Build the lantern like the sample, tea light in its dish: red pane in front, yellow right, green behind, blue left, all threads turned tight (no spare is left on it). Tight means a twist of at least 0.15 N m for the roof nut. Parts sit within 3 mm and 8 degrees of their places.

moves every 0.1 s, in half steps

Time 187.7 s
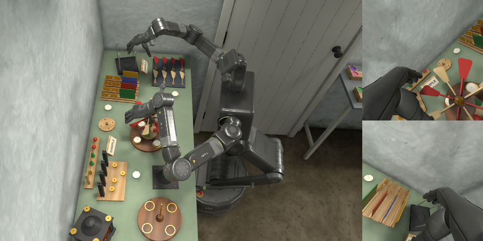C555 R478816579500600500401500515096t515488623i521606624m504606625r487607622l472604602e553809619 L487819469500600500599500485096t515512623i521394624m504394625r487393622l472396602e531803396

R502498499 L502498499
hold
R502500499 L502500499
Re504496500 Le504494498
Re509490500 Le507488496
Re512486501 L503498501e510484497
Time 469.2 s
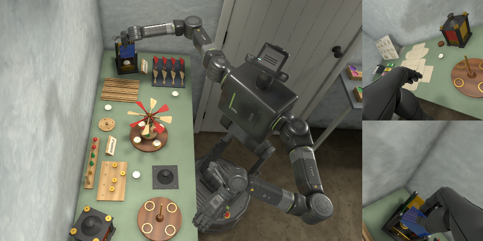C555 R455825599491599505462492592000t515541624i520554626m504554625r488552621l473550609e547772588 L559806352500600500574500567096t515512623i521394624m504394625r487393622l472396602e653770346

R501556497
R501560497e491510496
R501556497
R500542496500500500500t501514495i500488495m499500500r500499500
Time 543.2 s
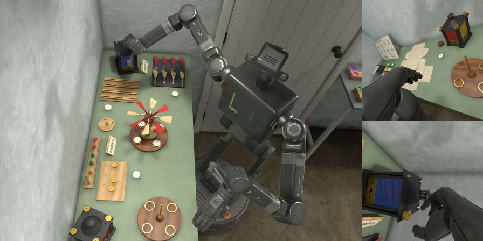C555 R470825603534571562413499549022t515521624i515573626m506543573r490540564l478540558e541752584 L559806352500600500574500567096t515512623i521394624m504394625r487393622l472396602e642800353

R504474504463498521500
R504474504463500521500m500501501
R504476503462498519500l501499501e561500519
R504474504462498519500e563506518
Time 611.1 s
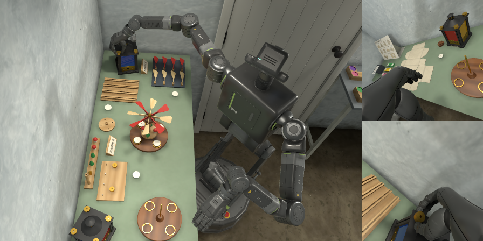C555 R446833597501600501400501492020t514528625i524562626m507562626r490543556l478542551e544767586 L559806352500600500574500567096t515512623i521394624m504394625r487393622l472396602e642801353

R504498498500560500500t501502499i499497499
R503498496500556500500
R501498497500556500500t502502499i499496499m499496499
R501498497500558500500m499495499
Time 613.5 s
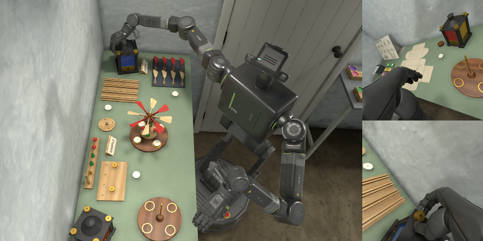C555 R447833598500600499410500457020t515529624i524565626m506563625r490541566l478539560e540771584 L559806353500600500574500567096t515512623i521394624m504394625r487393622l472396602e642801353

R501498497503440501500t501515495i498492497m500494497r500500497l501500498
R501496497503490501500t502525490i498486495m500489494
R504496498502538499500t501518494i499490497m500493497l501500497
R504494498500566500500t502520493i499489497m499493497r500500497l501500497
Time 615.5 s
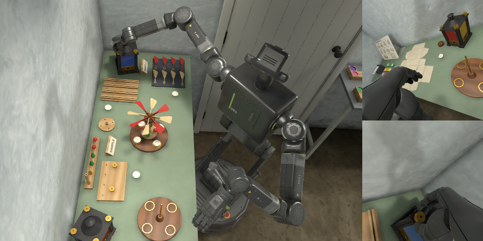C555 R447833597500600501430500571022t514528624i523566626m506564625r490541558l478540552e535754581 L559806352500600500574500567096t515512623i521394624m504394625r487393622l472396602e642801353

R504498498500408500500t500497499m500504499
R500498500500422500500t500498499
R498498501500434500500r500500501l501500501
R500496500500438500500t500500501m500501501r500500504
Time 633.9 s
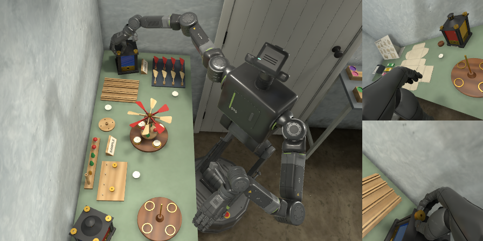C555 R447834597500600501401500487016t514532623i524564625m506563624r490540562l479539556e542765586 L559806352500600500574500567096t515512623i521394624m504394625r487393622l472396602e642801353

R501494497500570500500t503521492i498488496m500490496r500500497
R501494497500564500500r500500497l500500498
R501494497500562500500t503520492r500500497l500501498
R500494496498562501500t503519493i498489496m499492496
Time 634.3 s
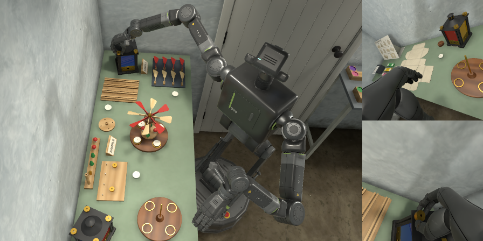C555 R447834597501600501405500530016t514532623i524563625m506563624r491540558l479540553e541751583 L559806352500600500574500567096t515512623i521394624m504394625r487393622l472396602e642801353

R500494496498562501500t503518493r499501498l500501498e473468478
R500494496500568500500i498490497l500501499
R501494497500580500500t504518494m500493497l500501499
R499494498501594502500t503515496i498492498m500494498r500501499
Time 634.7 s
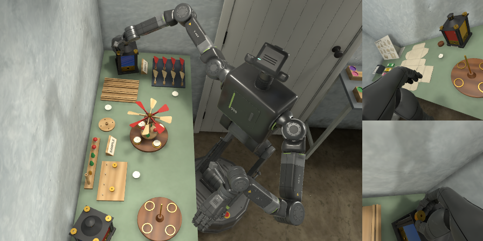C555 R447834597501600500430501572016t514532623i524563625m505562624r490541557l478541551e535747579 L559806352500600500574500567096t515512623i521394624m504394625r487393622l472396602e642801353

R499494498501608502500t501505499i499497499m500498499r501500500
R499494498500600500500t500499500i500501500m500501500l500499500
R501496497500528500500i500502500m500501500r500499501
R502496499502444499500t501499500i500502500m500502500
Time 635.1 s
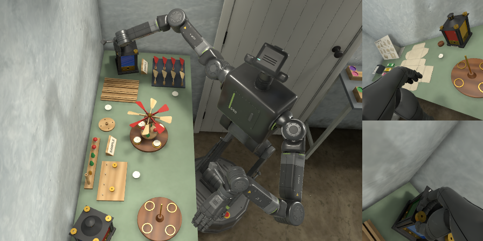C555 R446834597500600500464500593020t513530624i524564625m505564624r491540557l478540551e527754576 L559807352500600500574500567096t515512623i521394624m504394625r487393622l472396602e642801353

R504496500500398500500t501498500i500503500m500502500
R507496501499394498500
R505498502499408498500
R501498502500426500500t500498500r500500502l501500502
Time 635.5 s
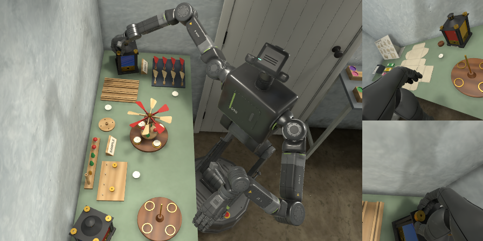C555 R447834597501600500413501549024t514528624i524567625m505566624r490540558l478540552e536746579 L559806352500600500574500567096t515512623i521394624m504394625r487393622l472396602e642801353

R498498501501436502500i500501500m500501500l500500503
R500496500501442502500m501501500e532548529
R502496499500440500500t501499500m501502500r500500502
R504498498500438500500r500501504l500500502
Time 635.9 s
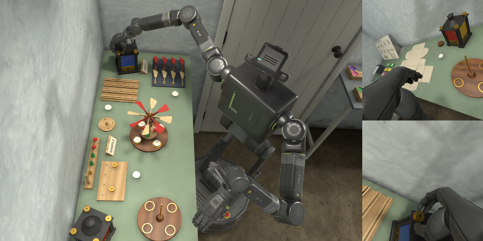C555 R447833598500600500401500510026t514526624i524568625m506567624r490540560l478540554e542754584 L559806352500600500574500567096t515512623i521394624m504394625r487393622l472396602e642801353

R503500496500432500500t501499501m500501501r500501504
R501500497500424500500r500500504
R498498496500422500500t500504500i499496500m500496500r500500503l501499504
R498496496500424500500t500506500m500495500
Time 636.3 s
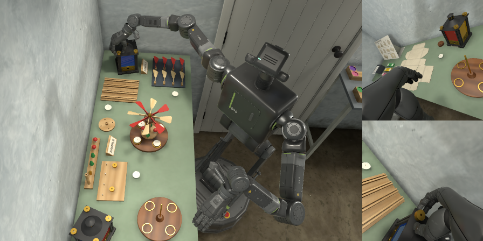C555 R447834598500600499408500461024t515527624i524567625m506566625r490540565l478539558e540768585 L559806353500600500574500567096t515512623i521394624m504394625r487393622l472396602e642801353

R498496496501428502500i500501500m500495500
R501494497501452502500t500502500i500499500m500500499
R501494497503478501500t501513495i499494498m500495497r500500499l500500499
Rt502525490i498487496m500490495r500500497l501500497
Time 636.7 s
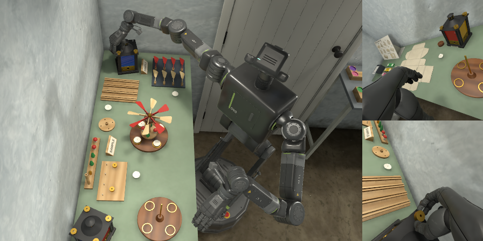C555 R446834598500600500423500437018t516531624i523564625m506563624r490541565l479539559e529772578 L559806352500600500574500567096t515512623i521394624m504394625r487393622l472396602e642801353

Rt503530487i498486495m499488495
Rm499487495r500500497l501501497
Rt502527489i498486496r500500497l501500497
R501496497500504500500t501520493i499490497m500491497
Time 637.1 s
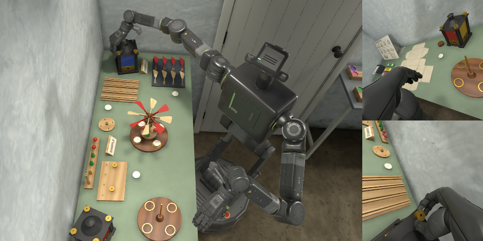C555 R447834598500600500423500437016t516532624i524564625m505562624r490540562l479540555e529772578 L559806352500600500574500567096t515512623i521394624m504394625r487393622l472396602e642801353

R503498496500526500500m500492497r500500497l500500498
R503498496502552499500t501518494i499492498m500493498l500500498
R504496498502568499500t501519493m500492497r499500497
R502496499500574500500t502516494i498493498m500493497l500501498
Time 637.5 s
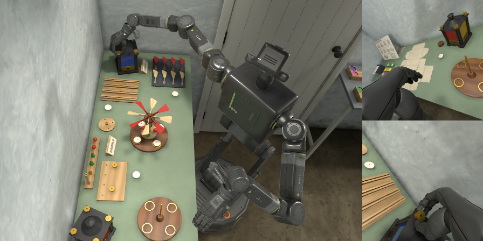C555 R447834598501600501405501468016t514532624i524563625m506563624r490540558l479539553e539769584 L559806352500600500574500567096t515512623i521394624m504394625r487393622l472396602e642801353

R501496497499576503500t503517494m500492496r500501498
R501494497501574502500t503513496i498494498m500494498
R501494497500568500500t503514496i498493498l500501499
R498494496500562500500t502515496m500493498r499501499
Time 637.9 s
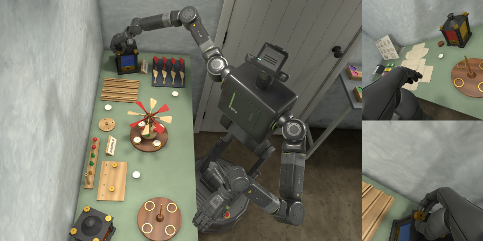C555 R447834597500600501401500516017t515532624i524564625m505563625r491541557l479541551e542756585 L559806352500600500574500567096t515512623i521394624m504394625r487393622l472396602e642801353

R498496496498560501500t502515495m500493497
R500496496498560501500r499501499l500501500
R501496497500560500500t502515495i499494498m500494497r500502499
R501496497500574500500
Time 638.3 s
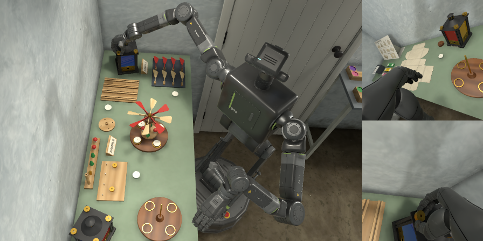C555 R447834597501600500413500549017t515532624i523563625m505562624r490542556l478542551e537746580 L559806352500600500574500567096t515512623i521394624m504394625r487393622l472396602e642801353

R499496498500590500500t503514496
R499496498501604502500t501507498i499497499m500497499r500499500
R499496498501614502500t501500500i499500500m500500501
R499496498500564500500t500499500i500501500m500501500
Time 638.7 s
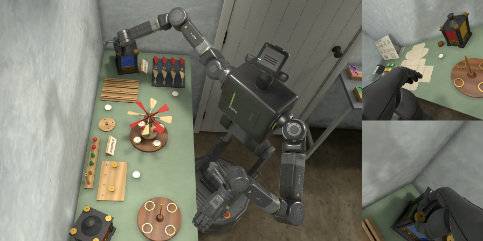C555 R446834597499600500471500596019t514530624i523564625m505564625r490542556l478542551e528752576 L559806352500600500574500567096t515512623i521394624m504394625r487393622l472396602e642801353

R502496499499474498500t501499500i500502500m500502500
R504496500500410500500t501498500i500503500m500502499
R506496499500394500500t501498500m500502500
R506498499500404500500
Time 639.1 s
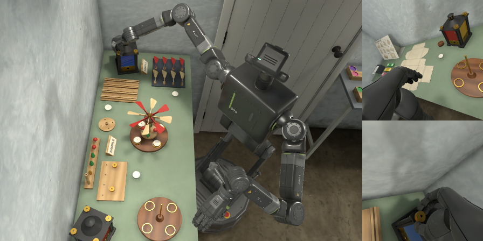C555 R447834597501600500425500566024t515528624i523567625m505566625r490542556l478542551e533746578 L559806352500600500574500567096t515512623i521394624m504394625r487393622l472396602e642801353

R503498501500420500500t500498500r500499502l500499501e532504520
R501496502501432502500m501501500r500499504l501498503
R500496500500440500500
R500496500500442500500t500499500i500501500r500499504l501498503
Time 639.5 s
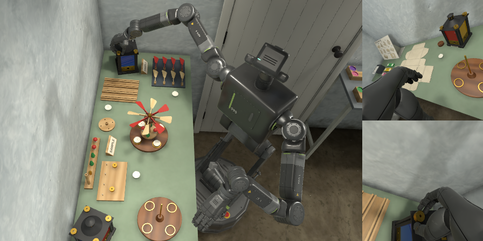C555 R447833597500600500403500525026t515526624i523567625m506567625r490541560l479540554e539749582 L559806352500600500574500567096t515512623i521394624m504394625r487393622l472396602e642801353

R502498499500440500500m500501500r500499504l501498503
R501500497500436500500t500502500i500500501m500499500r500499506l500499506
R501500497500428500500t500505500i500497500m500496500
R500498496500422500500i500496500l500501503
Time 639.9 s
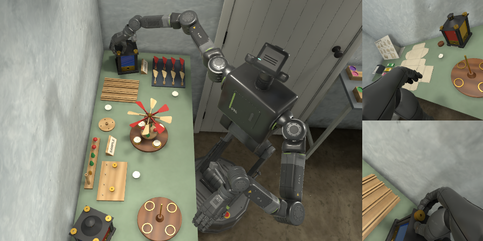C555 R447834598500600500402500480022t515529624i523567625m506565625r490540566l479538560e542763585 L559806352500600500574500567096t515512623i521394624m504394625r487393622l472396602e642801353

R499496498501422502500t500504500i500495500m500496500
R500498496500424500500t500504498i500496499m500499499l500500499
R500496496500450500500t502516494i499491497m500494497r500501498l500500498
R503496496503504501500t503527489i498486495m500489495r500500497l501500497
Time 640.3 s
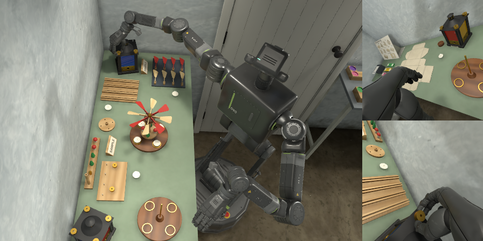C555 R446834598500600499418500443017t515531623i524564625m506562624r490540565l478539558e531771580 L559806352500600500574500567096t515512623i521394624m504394625r487393622l472396602e642801353

R503496496503550501500t504530487i498486495m500488495
R504492498503572501500t504530487i498486495r500500497l501501497
R504494498500578500500i498485495m499488495r500500497
R501492497501576502500t504528488l500500498
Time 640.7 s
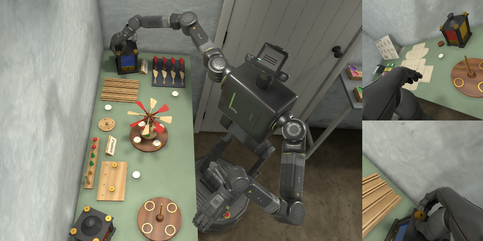C555 R447834598501600500401501488015t515533623i525564625m506562624r490540561l479540555e542764585 L559806352500600500574500567096t515512623i521394624m504394625r487393622l472396602e642801353

R500492496501570502500t504526489i497486495m499489495r500500497l500500498
R500492496501564502500t504523491i497487496m500491496l500500498
R498494496498560501500t503520493i497489497m500493497r500501497l500501498
R498494496498558501500t503519494l500501498
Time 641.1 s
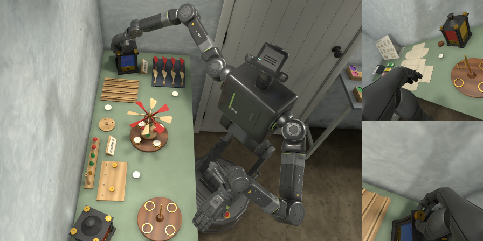C555 R447834597500600500405500531015t514532623i524564625m505561624r490541558l479540553e540750582 L559806352500600500574500567096t515512623i521394624m504394625r487393622l472396602e642801353

R498494496498560501500t503518494i498490497m500494498r500501498
R500496496500566500500t503517494i498491497m501495498l500501499e473488482
R500496496500582500500t504515495i498492497m501496498r499501499l500501499
R498494496500598500500t503510497i499495498m500497499
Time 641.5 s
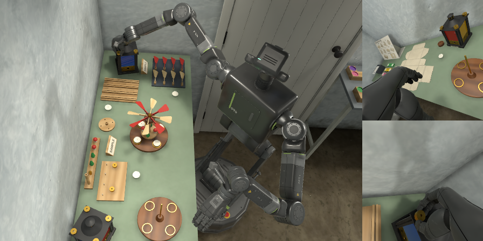C555 R447834597500600500431500573016t514532624i524564625m506562624r490541557l478541551e534746578 L559806353500600500574500567096t515512623i521394624m504394625r487393622l472396602e642801353

R496494497500610500500t501503500i500498500m499498500r500500501
R499494498500596500500t500499500i500501500m499500500r501499501l500499501
R499496498500520500500t501499500m500501500
R502496499502440499500t501499499i500503500m500502499
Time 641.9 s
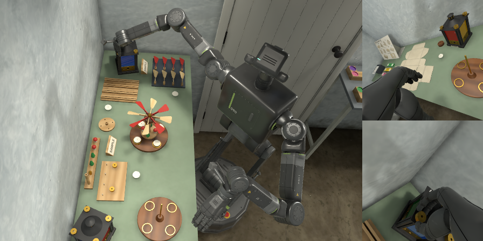C555 R446834597500600500462500592020t513529624i524565625m505564625r491541558l478541552e527752575 L559807352500600500574500567096t515512623i521394624m504394625r487393622l472396602e642801353

R506496499500400500500t501498499i500503500m500502499
R507496501500396500500t501498499i500503500m500503499e547472521
R504498500500412500500t500498500i500501500m500502500
R500498500500426500500t500498500r500500501l501500501
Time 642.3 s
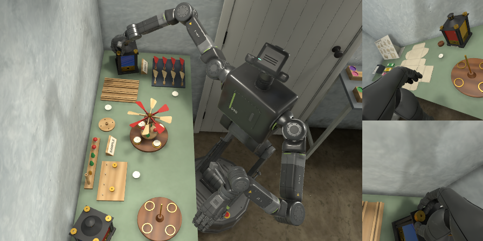C555 R447834597500600500416500554025t514528623i524568625m505567624r491541558l478541552e536746579 L559806352500600500574500567096t515512623i521394624m504394625r487393622l472396602e642801353

R500496500500438500500t500498501m501501501r499500504l501498503e530530525
R500496500500442500500t501498501r499499504l501499505
R502498499500440500500t501499501i499501500r500498503
R502498499500436500500r500499503l500500503
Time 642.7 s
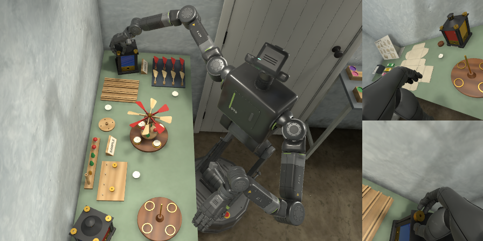C555 R447834598500600500400500510028t515525624i524568625m506568625r490539562l479539557e541754584 L559806352500600500574500567096t515512623i521394624m504394625r487393622l472396602e642801353

R501498497500432500500
R501498497500428500500m500501500l500500502
R499498498501424502500t500505500i500496500m500496500r500501503l500500502
R498498496501426502500
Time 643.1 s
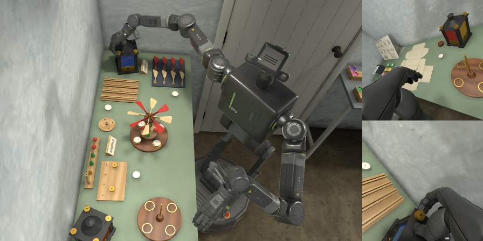C555 R447834598500600500408500461024t515528624i523567625m506566625r490540565l479539559e540767585 L559806353500600500574500567096t515512623i521394624m504394625r487393622l472396602e642801353

R500498496500428500500t500505500i500496500
R500496496503450501500t500501500i500499500m500501500
R501492497503476501500t501511496i499495498m500496498r500500498l500500499
Rt502523492i499490497m500490496r500500497l501500497
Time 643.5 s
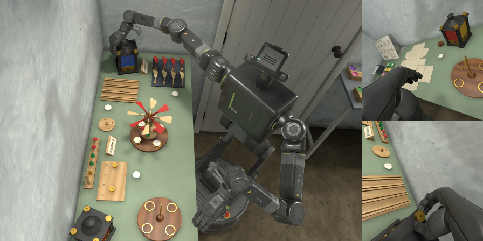C555 R447834598500600500423500436018t516531624i523565625m506564624r490540565l478539559e529771578 L559806352500600500574500567096t515512623i521394624m504394625r487393622l472396602e642801353

R504494498500500500500t502528489i499488496m500488495
Rt501520493i499490497m500491497r500500497l501501497
R501496497500510500500t501520493i498489497m499490497r500500497l501500497
R503498496500536500500i498490497r500500497
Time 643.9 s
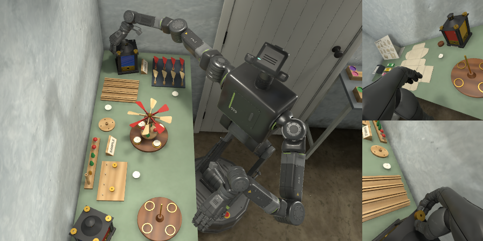C555 R447834598500600500420500440016t516532624i524563625m506562624r490540561l479540555e530771579 L559806352500600500574500567096t515512623i521394624m504394625r487393622l472396602e642801353

R504496498500560500500r500500497l500500498
R504494498502572499500t502519493i498491497m500493497r500500497l500500498
R502496499500578500500l500500498
R501496497501576502500t503518494r500501498l500501498
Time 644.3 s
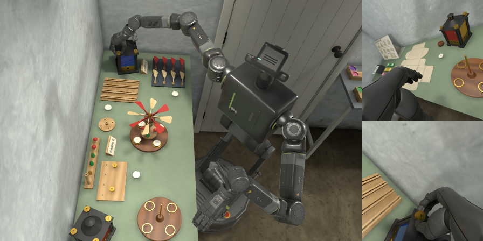C555 R447834597500600500401500486016t515532624i524564625m505562624r491540558l479540553e542765585 L559806352500600500574500567096t515512623i521394624m504394625r487393622l472396602e642801353

R501494497501570502500t502513496i499493498m501495498e505438497
R499494498500566500500
R499494498498562501500t502512496i499493498r499501499l500501499
R500496496498560501500
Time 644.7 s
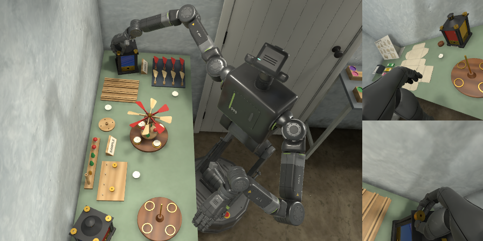C555 R447834597500600500405500530017t515532624i524564625m506563625r490541557l479541552e541752583 L559806352500600500574500567096t515512623i521394624m504394625r487393622l472396602e642801353

R500496496500560500500
R500496496500568500500i499494498r500502499e474490484
R500496496500586500500t502514496
R499496498501602502500t502509498i499496499m500496499r500501500
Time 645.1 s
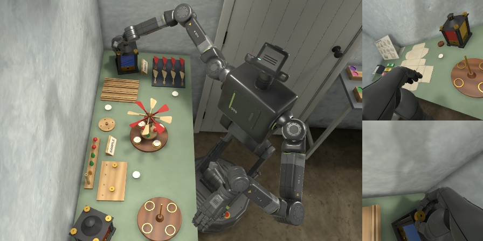C555 R447834597501600500432500574017t515532624i524563625m506563625r490543556l478541551e535748580 L559806353500600500574500567096t515512623i521394624m504394625r487393622l472396602e642801353

R499496498501612502500t501502500i500499500m500499500r500499500
R499496498500590500500t501499500i500501500m500501500
R501496497500510500500t501499500i500502500m500502500r500499500
R502498499499432498500t501498499i500503500m500502499
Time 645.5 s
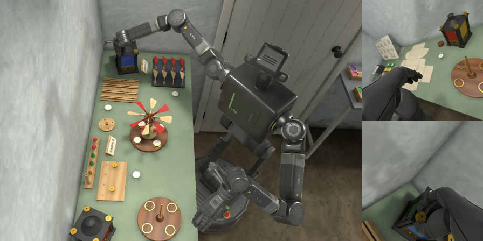C555 R446834597500600500460500592021t515529624i524565625m506565625r490541556l478541551e528754576 L559807352500600500574500567096t515512623i521394624m504394625r487393622l472396602e642801353

R506496499500396500500i500503500m500502499
R507496501500396500500t500498500
R504496500500412500500m500501500
R501498502500426500500t500498500r500500503l500499502
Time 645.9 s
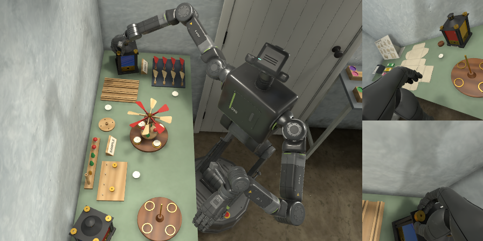C555 R447834597501600500412500547025t515527624i524567625m506567624r490541556l478541551e536747580 L559806352500600500574500567096t515512623i521394624m504394625r487393622l472396602e642801353

R500498500500438500500m500501501r500499504l500498505e530532523
R500498500500442500500t500499500i499501500r499501505l500499504
R502498499500440500500r500499505
R502498499500438500500r500499504l501499505
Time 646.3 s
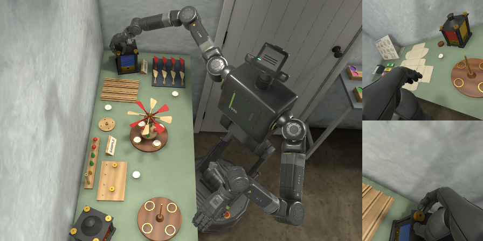C555 R447834598500600500401500513027t515526624i524568625m506568625r490541562l478540555e542755585 L559806352500600500574500567096t515512623i521394624m504394625r487393622l472396602e642801353

R501498497500432500500t500504500i500497500m500495500r500499504l501499504
R501498497500424500500r500500503
R499498498500420500500m500495500
R498498496500424500500t500503500i500501500m500499500
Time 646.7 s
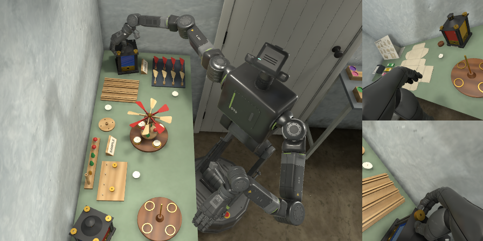C555 R447834598500600499409500458020t515530624i524567625m506563625r490540566l479539559e539769584 L559806353500600500574500567096t515512623i521394624m504394625r487393622l472396602e642801353

R500496496501438502500t501506498i500497499m500497498r500500499l500500499
R502496495501488502500t502518494i499491497m499492496r500500497l500500498
R503496496502538499500t503529488i498485495m499486493l501500497
R505494497502568499500t503530487r500500497
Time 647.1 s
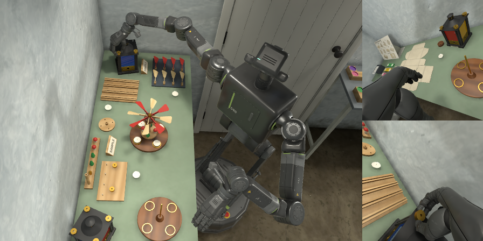C555 R447834598501600500409501458015t514533623i524565624m505561624r490540563l479539557e536770583 L559806352500600500574500567096t515512623i521394624m504394625r487393622l472396602e642801353

R504492498503576501500t504525490i498488497m500489496r500500497l501501497
R503492496501576502500t503520493i498489498m500491497r500500497
R500492496501572502500t503523491i498487496m500489495r500500497l500500498
R500494496501566502500t503524490i498486495m500488494r500500497l500500498
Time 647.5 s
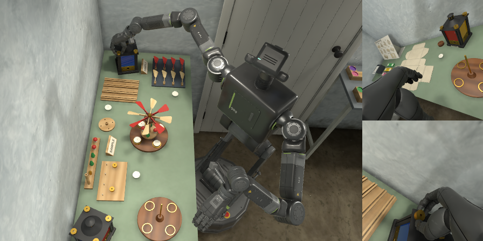C555 R447834598501600501400500508015t515533623i524565625m506561624r490540560l479540554e543759585 L559806352500600500574500567096t515512623i521394624m504394625r487393622l472396602e642801353

R500494496501562502500t503520492i498488496m500490495l500500498
R499494494498562501500t502513496i498493498m500494498r500501497l500501498
R499494494498560501500t502511496i498494498m500495498l500501498e471470479
R500494496498564501500t502511497i498495499
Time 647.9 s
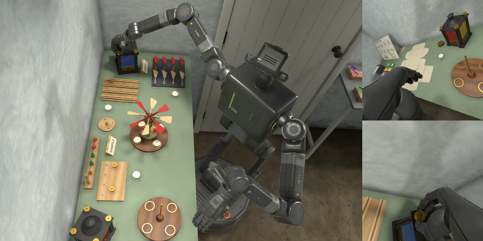C555 R447834597500600500412500548016t514532623i524565625m506561625r490541557l479541552e538747581 L559806352500600500574500567096t515512623i521394624m504394625r487393622l472396602e642801353

R500494496500578500500t503513496i499494498r499501499l500501499
R498494496500592500500
R498494496500604500500t501506498i500497499m500498499r500501500
R498494496500608500500t501500500i500501500m500501500r501499500l500499500
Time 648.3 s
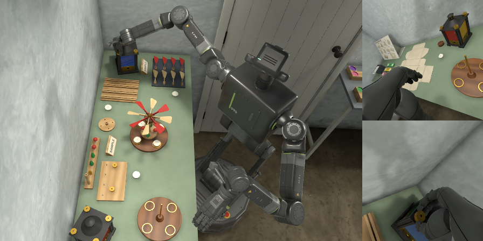C555 R447834597500600500449500586017t513531624i524564625m506562625r490542556l478541551e531750577 L559806352500600500574500567096t515512623i521394624m504394625r487393622l472396602e642801353

R499494498500544500500t501499500i500502500m500501500
R502496499500460500500t501499500i500503500m500501500
R504496500500404500500t501498499i500503500m500501499
R506498499500392500500t501499499m500502499
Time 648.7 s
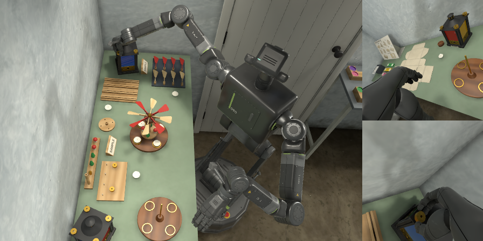C555 R447834597500600500435500576023t514529623i524568625m506565625r491540556l478540551e532749578 L559806352500600500574500567096t515512623i521394624m504394625r487393622l472396602e642801353

R504498500500404500500i500499500
R502496499500422500500t500499500m500501500
R498496501501436502500t500498501i500499501m500502501r499500503l500500502
R498496501501440502500i500501500l501499503
